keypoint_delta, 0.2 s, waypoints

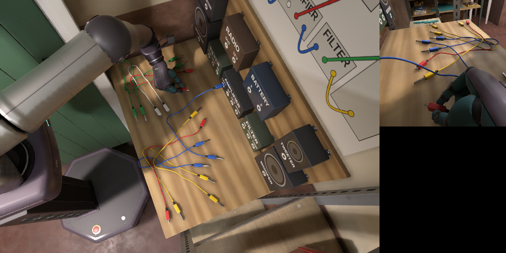R -3 855 431, 64 76 -7, -11 1 -99, 2, tips 16 34 125, 17 57 126, 6 45 63, -10 43 56, -22 42 50. Base. Camera 892, 4 95 30, 100 -4 0

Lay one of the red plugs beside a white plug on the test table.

R492504491495500461489500471t503512496i502488496m500500500r500500500l500500500
